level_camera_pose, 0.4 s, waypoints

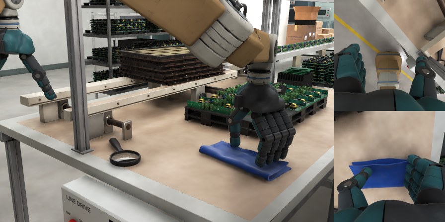R 237 356 886, 0 100 0, 57 0 -82, 101, tips 0 -66 180, 43 61 183, 14 61 183, -14 61 183, -43 61 183. L -435 231 983, 0 100 0, 100 0 8, 156, tips 0 97 180, 43 -93 183, 14 -93 183, -14 -93 183, -43 -93 183. Camera 395, 0 28 96, 100 0 0
R559589471500600500557500418101t500500500i500500500m500500500r500500500l500500500 L391558496500600500600500508156t500500500i500500500m500500500r500500500l500500500

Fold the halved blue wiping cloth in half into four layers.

R562582466500600500558500419070t500516500i500483500m500483500r500483500l500483500 L391558496500600500600500507156
